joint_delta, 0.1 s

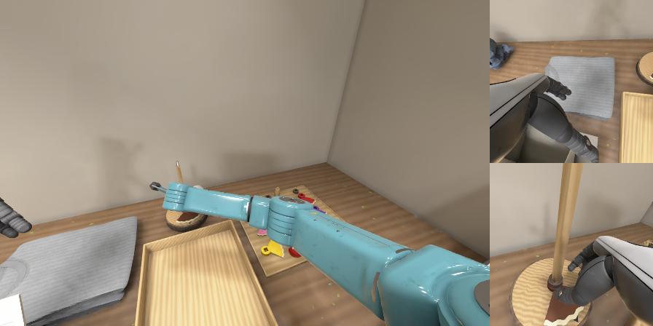R joints 76 18 -67 67 15 -83 123, 725 -192 70, 47 17 -86, 38 -92 3, 24, tips 15 20 124, 15 73 125, 6 44 74. L joints 95 20 -47 76 64 -115 76, 586 132 284, -31 -40 -86, -79 -40 47, 96, tips 15 12 123, 21 -106 124, 4 -106 125. Torso joints 229. Base. Head -36 28. Camera 175 -53 530, 72 -51 -47, -58 -81 0

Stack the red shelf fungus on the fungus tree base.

R489592502654529424520501t500500500i500500500m500500500 L500500500499500500500500 B500500500
